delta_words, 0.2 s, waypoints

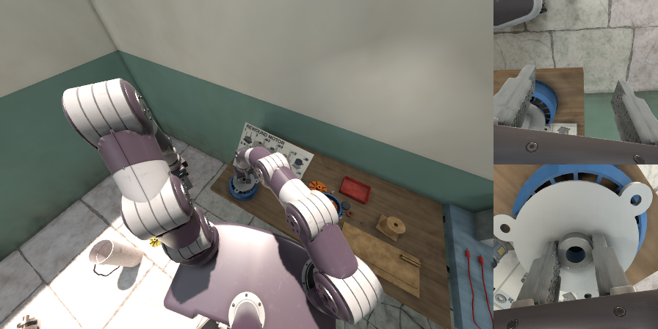R -15 810 459, 0 100 0, -90 0 -43, 35. L -272 617 345, 0 100 0, -72 0 69, 80. Base. Camera 914, 0 82 57, 100 0 0

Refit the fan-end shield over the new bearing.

R right 21 up 22 near 10 cw 3 close 10 L right 0 tipaway 0 B500500500
